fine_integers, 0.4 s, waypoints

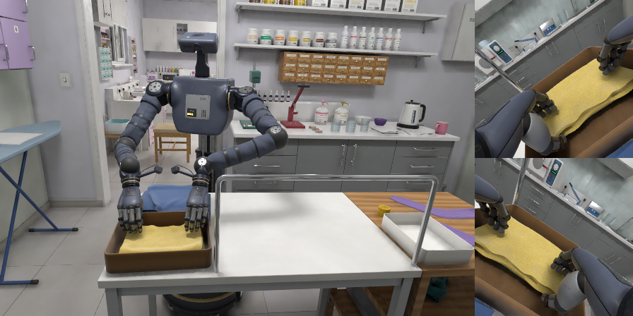R 665 -21 56, 9 18 -98, 91 38 16, 50, tips 15 14 124, 21 80 126, 4 79 125, -13 80 121, -27 82 109. L 610 143 56, 18 -8 -98, -96 -25 -16, 50, tips 15 -14 124, 21 -79 125, 4 -79 125, -12 -80 122, -28 -82 110. Base. Camera 1496 482 614, -93 -19 -31, -21 98 4
66534,-2122,5641,-17122,-25889,-3186,5031,1471,1413,12430,2109,7953,12556,417,7935,12520,-1250,8019,12142,-2744,8199,10904,61022,14291,5636,-24207,18957,-2984,5031,1493,-1394,12428,2086,-7912,12512,442,-7937,12538,-1234,-7987,12168,-2805,-8194,10952,0,0,0

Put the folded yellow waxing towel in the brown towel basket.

66369,-2218,5820,-17111,-25871,-3125,5053,1470,1417,12434,2056,7979,12504,421,7953,12524,-1246,8025,12138,-2761,8225,10939,60823,14203,5876,-24224,18977,-2954,5041,1465,-1417,12379,2082,-7992,12531,446,-7944,12534,-1227,-8020,12169,-2800,-8213,10949,-1,0,2
